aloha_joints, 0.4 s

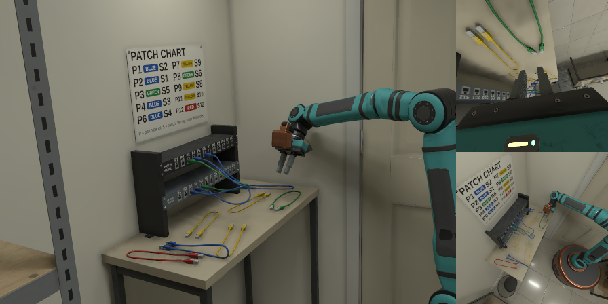R joints 17 6 97 37 88 -108, 693 -53 125, 5 62 -78, -100 7 0, 23. Camera -175 1374 599, 60 -76 -23, -79 -61 -6
[0.298, 0.097, 1.691, 0.650, 1.535, -1.884, 0.21]

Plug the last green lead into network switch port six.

[0.268, 0.031, 1.865, 0.796, 1.429, -1.888, 0.21]
